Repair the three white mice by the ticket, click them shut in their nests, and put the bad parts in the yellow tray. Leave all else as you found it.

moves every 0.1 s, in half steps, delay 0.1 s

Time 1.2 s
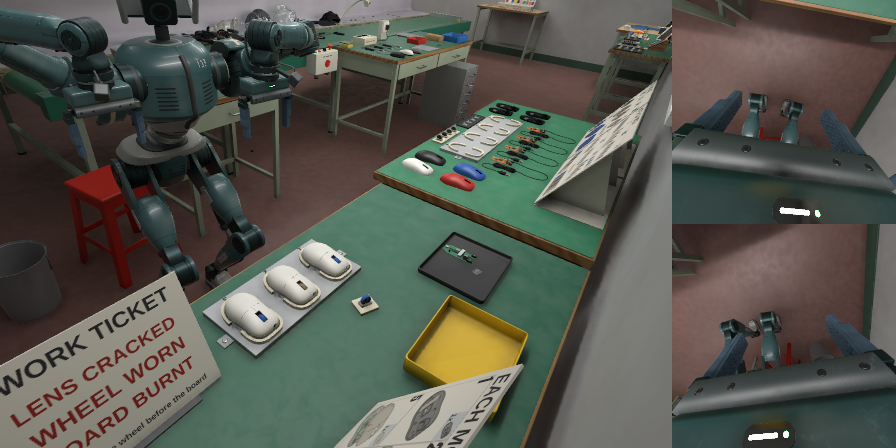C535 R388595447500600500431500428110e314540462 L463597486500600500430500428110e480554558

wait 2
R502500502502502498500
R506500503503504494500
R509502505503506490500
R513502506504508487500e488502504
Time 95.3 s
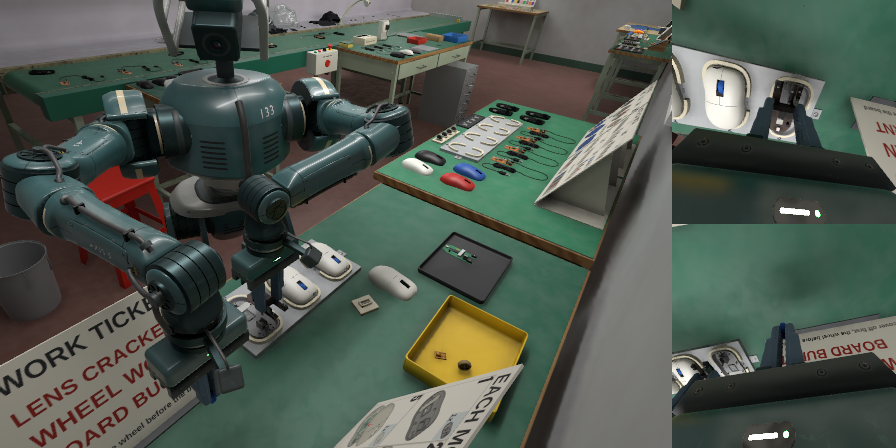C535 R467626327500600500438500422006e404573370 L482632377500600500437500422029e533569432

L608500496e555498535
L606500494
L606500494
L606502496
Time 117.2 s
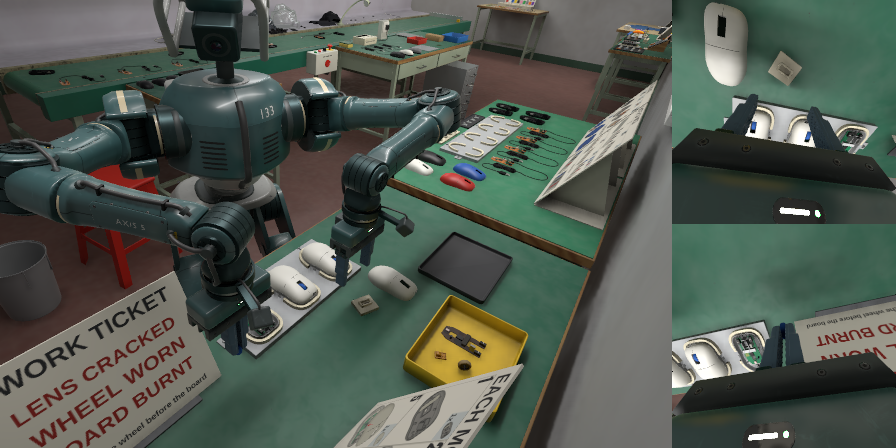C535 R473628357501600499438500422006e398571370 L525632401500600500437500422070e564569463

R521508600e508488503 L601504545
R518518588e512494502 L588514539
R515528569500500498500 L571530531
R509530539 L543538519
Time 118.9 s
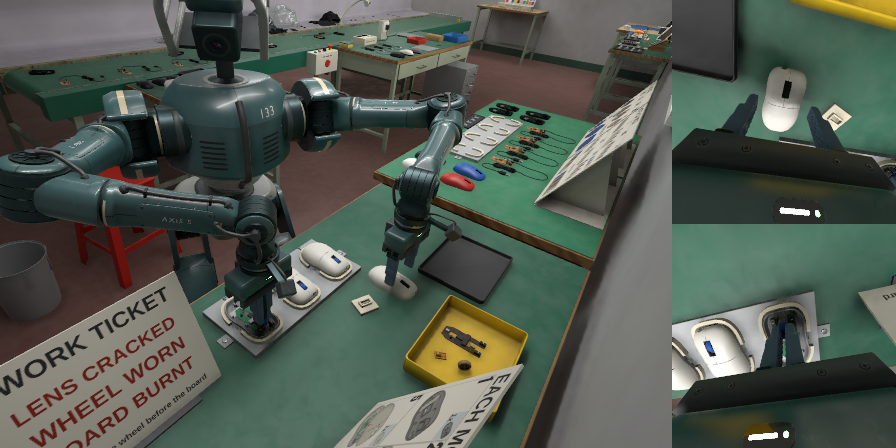C535 R477641374502600499438501422006e401574369 L543642409500600500437500422070e571576479

hold
R500502500500500502510 L500516500
L500530500
L502534500
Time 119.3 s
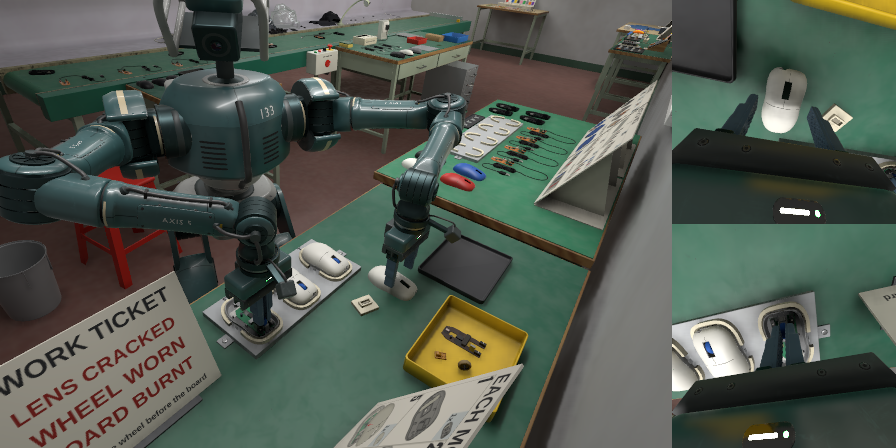C535 R477641374501600500438501422016e402574369 L543646409500600500437500422070e571577479

R500496500 L502526498
R499476496 L500520500
R498454486 L500514500500500500472
R490450457 L500508500
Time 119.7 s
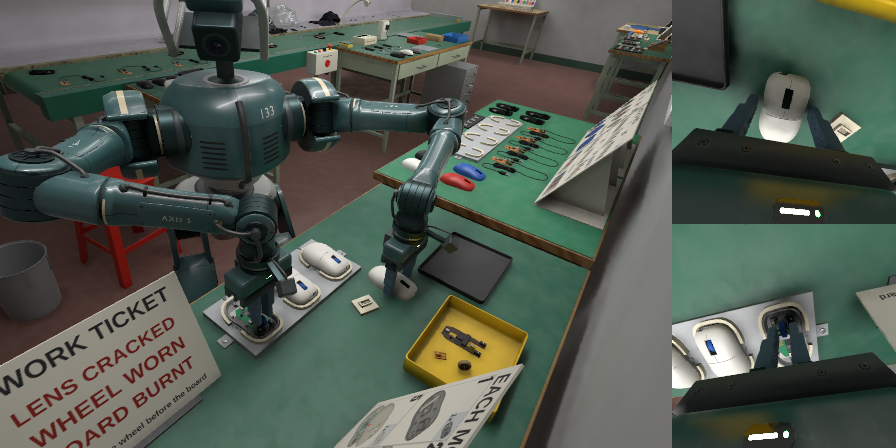C535 R477636373501600499438500422016e401573369 L544649409500600500437500422070e571579478

R485460429e482484502
R480474412e486492500 Le498492498
R480482406e492500499
R479488402500500502500e500504500
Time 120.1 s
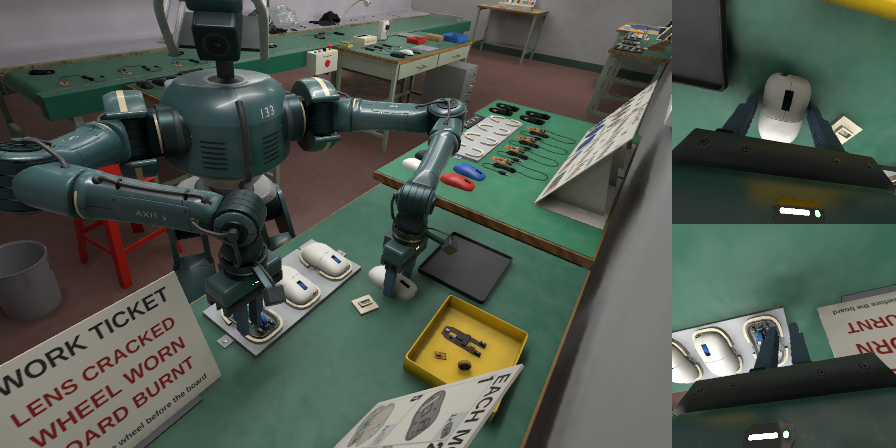C535 R472629353501600500438501422016e398571370 L544650409500600500437500422059e571578478

R479490402
R479488404
R480488410500500500500
R484490423
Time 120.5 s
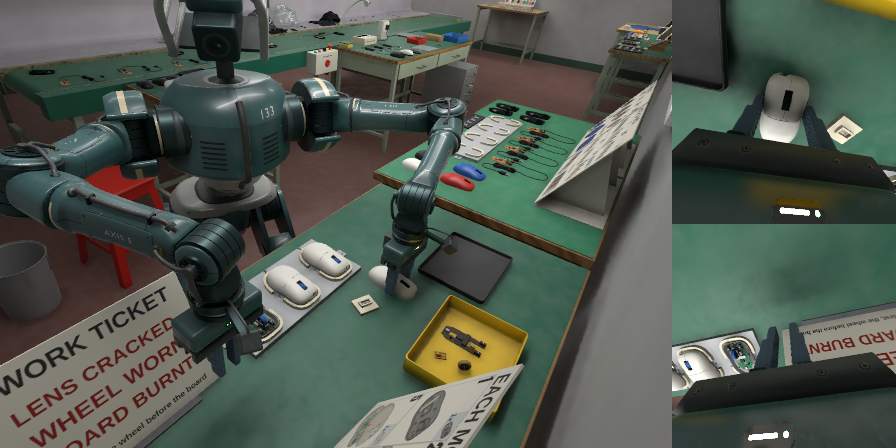C535 R468627335501600500438501422016e401573369 L544650409500600500437500422054e571578478

R489494443
R494496469
hold
hold
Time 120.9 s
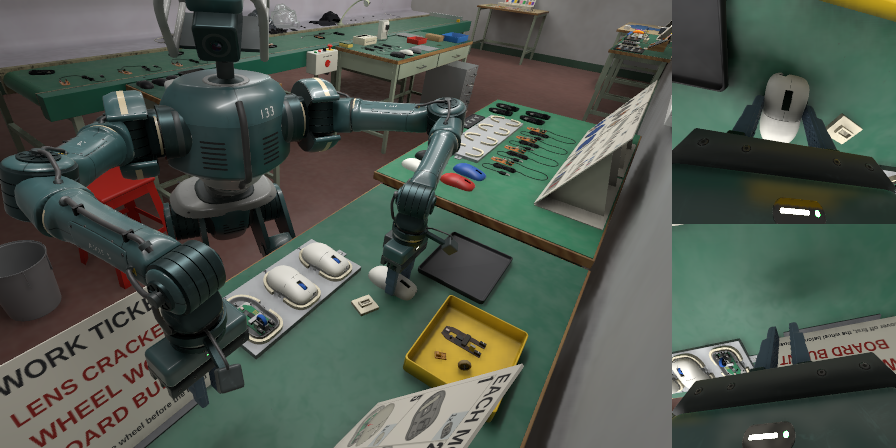C535 R467626328500600500438501422016e404574370 L544650409500600500437500422054e571578478

hold
L500474500
L498446498
L487424496
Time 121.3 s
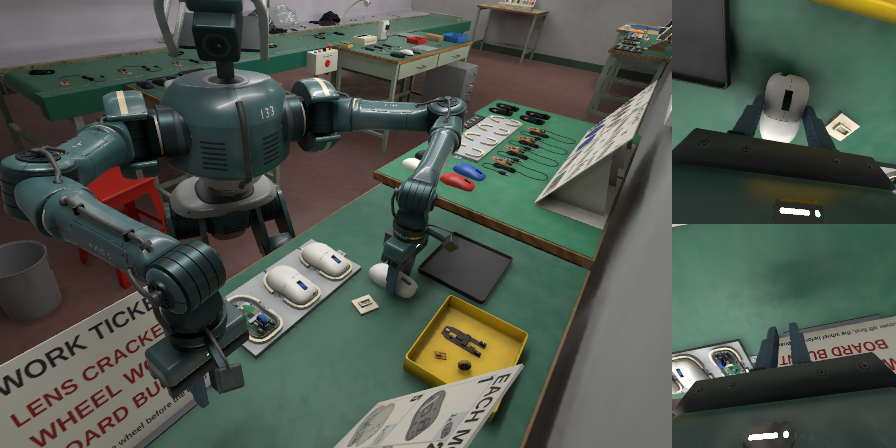C535 R467626328500600500438500422016e404574370 L543644409500600500437500422054e571576478

L474420489
L444442475
L418472462e474474437
L406494458e466480424
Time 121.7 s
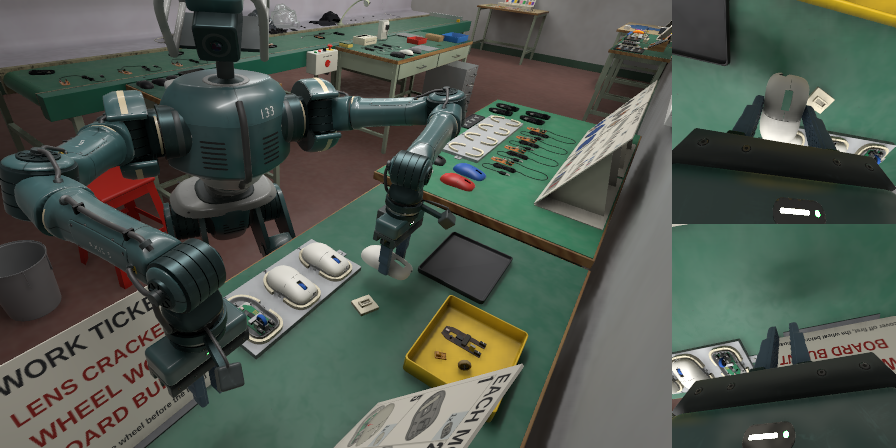C535 R467626328500600500438500422016e404574370 L530632403500600500437500422054e567571471

L403498456e460482423
L404502458
L404500458
L403500456
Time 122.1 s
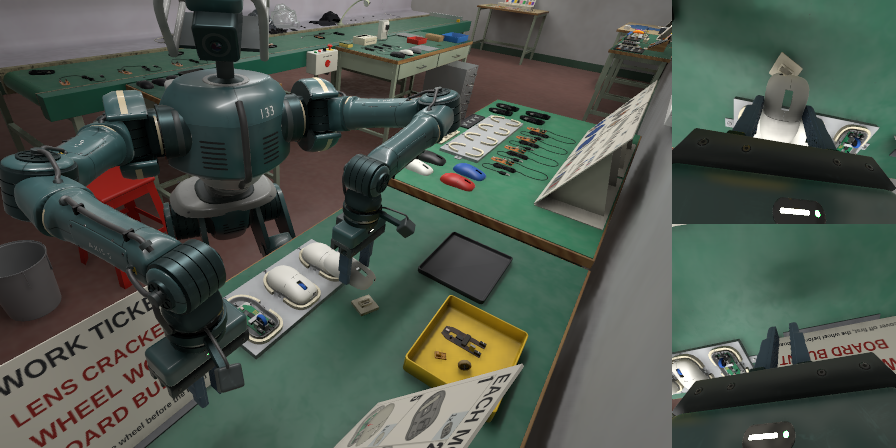C535 R467626328500600500438500422016e404574370 L510632395500600500437500422054e558568455

L403500456
L404500458
L404500458
L406500458e423496439
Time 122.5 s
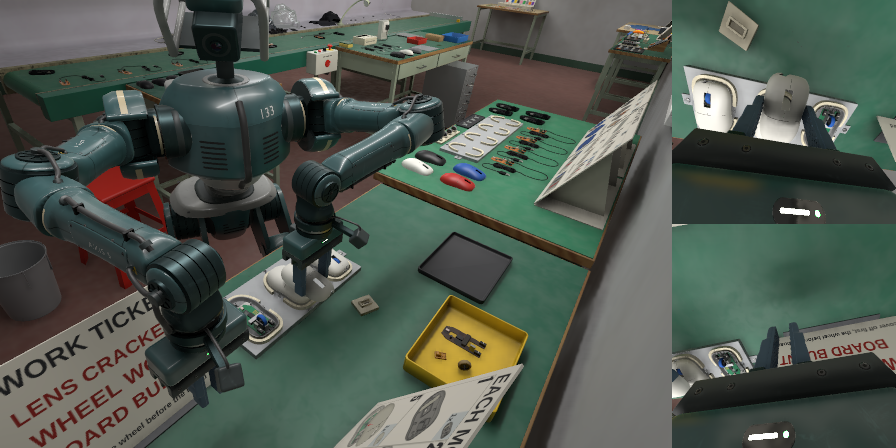C535 R467626328500600500438500422016e404574370 L492632387500600501437500422054e544568440

L406500458500498500500
L414504461
L425512467498500500500
L457522479
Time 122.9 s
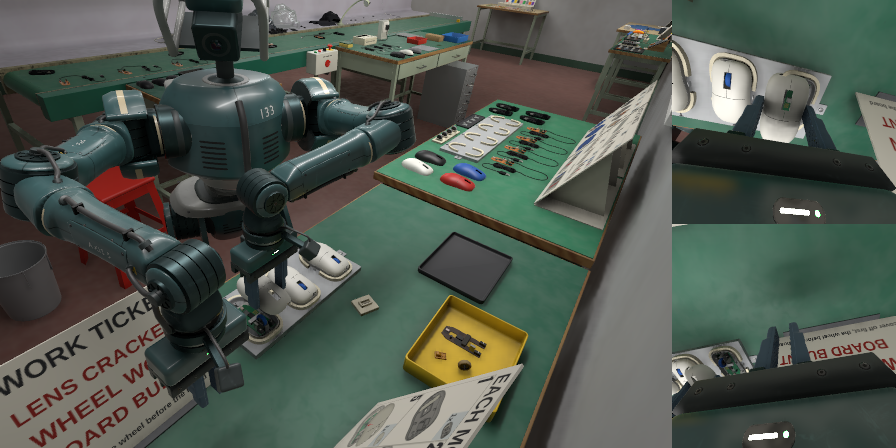C535 R467626328500600500438500422016e404573370 L472634378500600501437501422054e528569429

L485526492
L500522498
L502516500
L500508502
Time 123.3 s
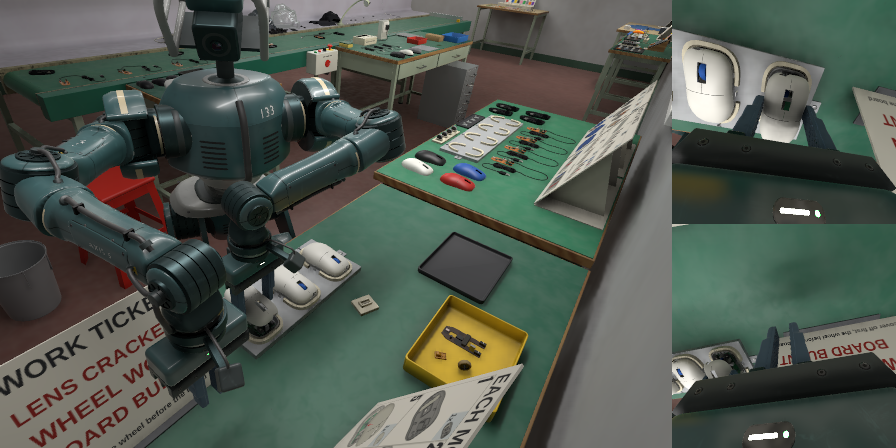C535 R467626328500600500438500422016e404573370 L471638378500600500437500422055e526572428

hold
L500500500
hold
L500502500
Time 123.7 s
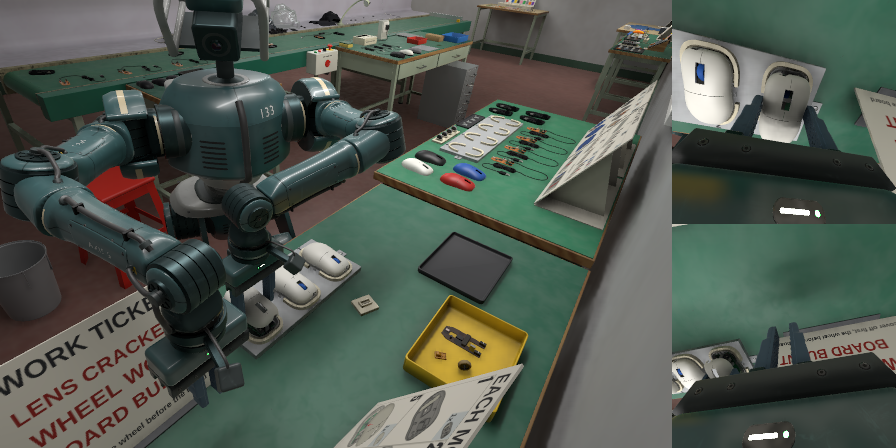C535 R467626328500600500438500422016e404573370 L471638378500600500437500422057e526572428

L500514500
L500526500
L500530498
L500526500
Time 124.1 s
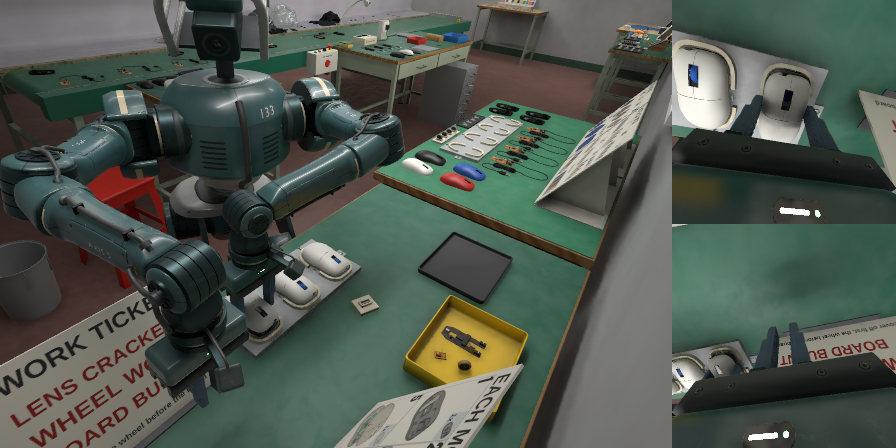C535 R467626328500600500438500422016e404573370 L471643378500600500437500422058e526574427

L500524500
L500522500
L500524500
L500522500
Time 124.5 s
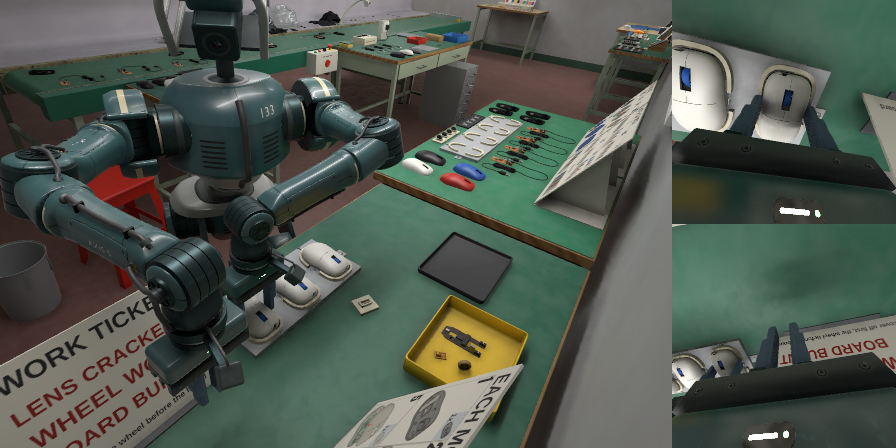C535 R467626328501600500438500422016e404573370 L471644378500600500437500422058e526575427

L502514500
L502508500
L500500500
L500496500
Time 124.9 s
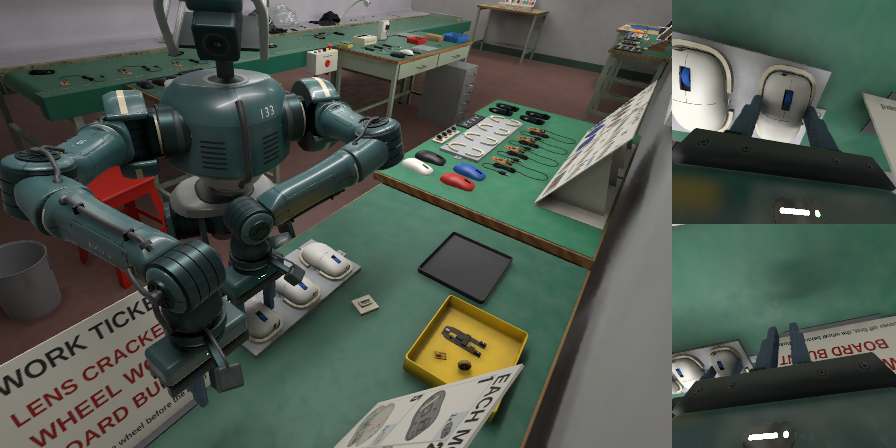C535 R467626328500600500438500422016e404574370 L471644378500600500437500422058e526575427

L500494500
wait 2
L500496500
R500500500 L500498500500500500510
L500500500
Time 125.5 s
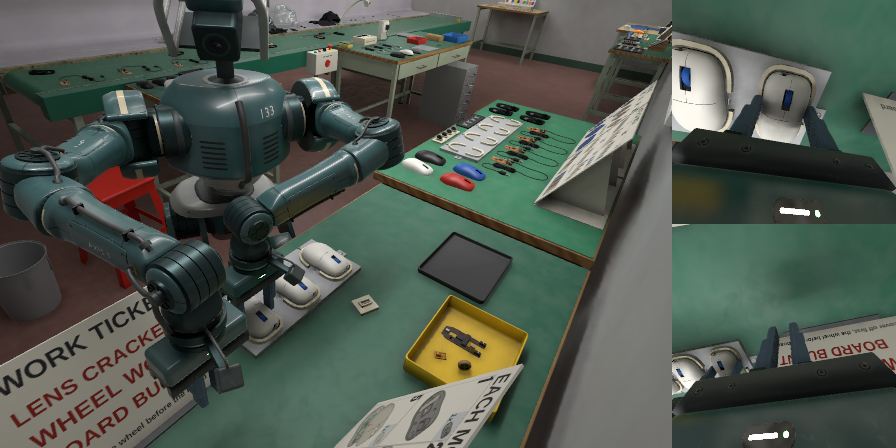C535 R467626328500600500438500422016e404573370 L471644378500600500437500422063e526575427

hold
L502502500
L500496500
L500472502
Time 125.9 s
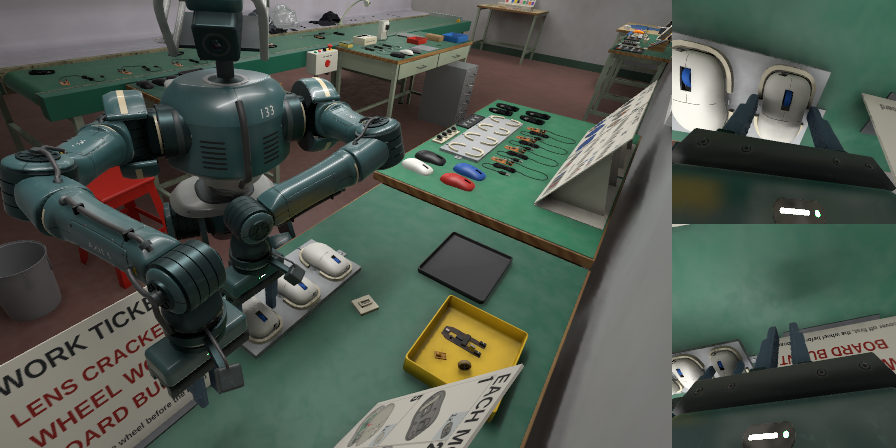C535 R467626328500600500438500422016e404573370 L471643378500600500437500422068e526575427

L503444504
L512420515
L521406525e524444527
L529402539
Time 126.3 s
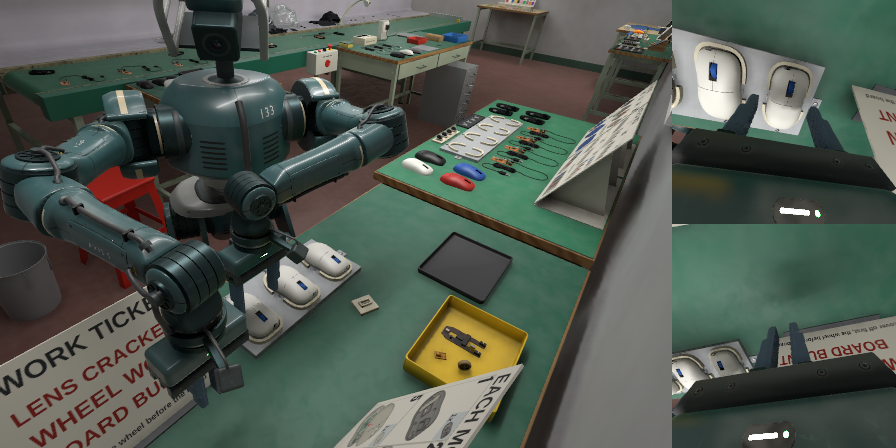C535 R467626328500600500438500422016e404574370 L474628380500600500437500422068e529566431

L534410546
L532428542
L524446531
L512472517
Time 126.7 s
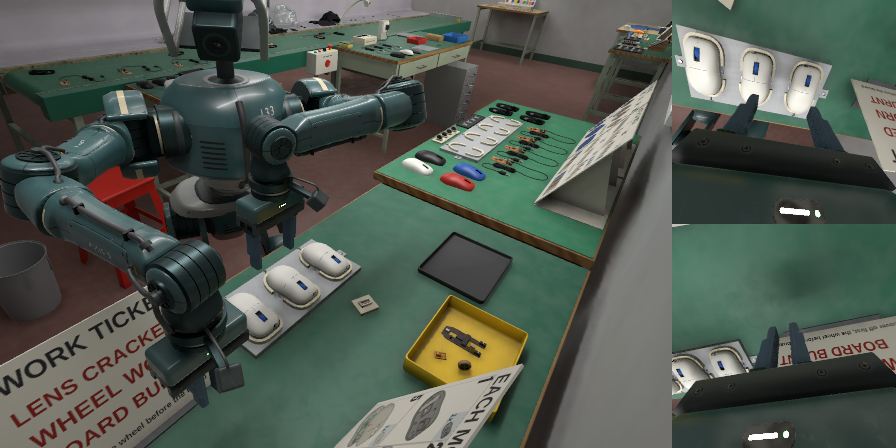C535 R467626328501600500438500422016e404574370 L480611389500600500437500422068e537558439

L505490505
hold
hold
hold
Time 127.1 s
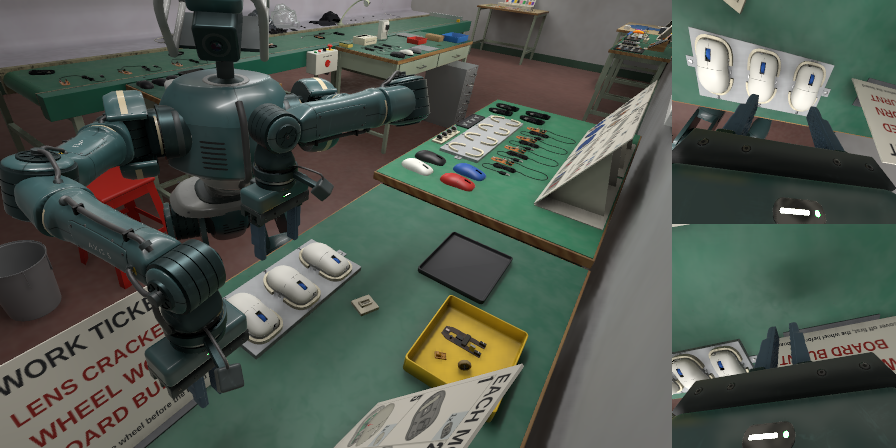C535 R467626328500600500438500422016e404574370 L481611389500600500437500422068e537557439

hold
hold
hold
hold
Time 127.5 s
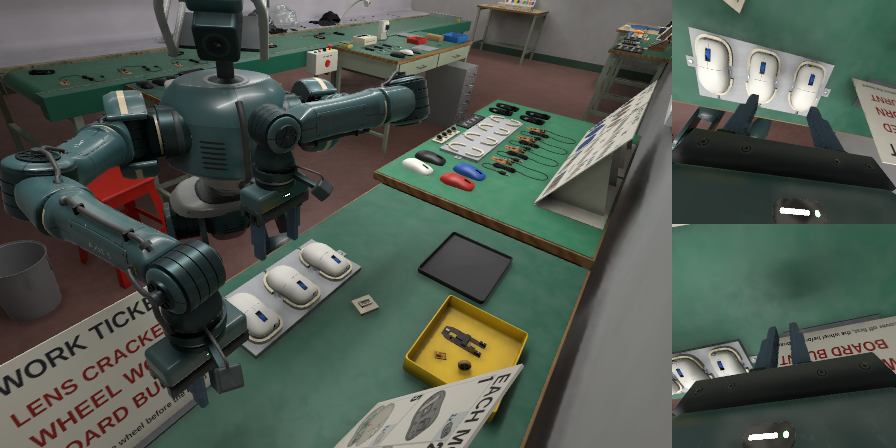C535 R467626328500600500438500422016e404574370 L481611389500600500437500422068e537557439

hold
hold
hold
hold
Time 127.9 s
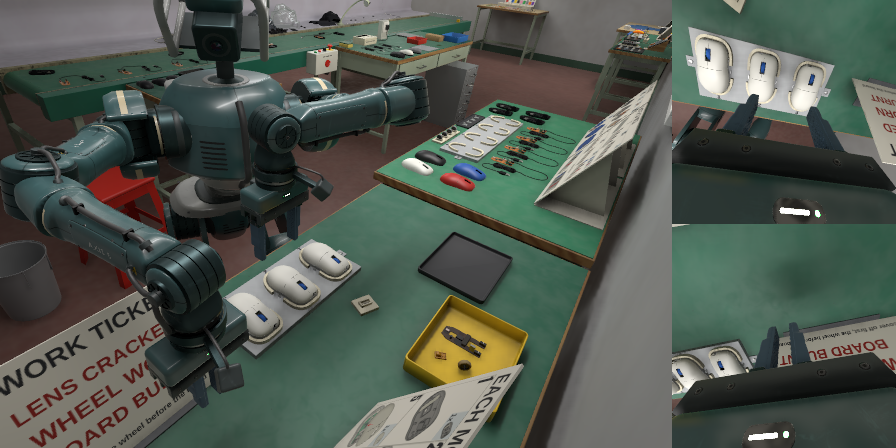C535 R467626328500600500438500422016e404574370 L481611389500600500437500422068e537557439

done
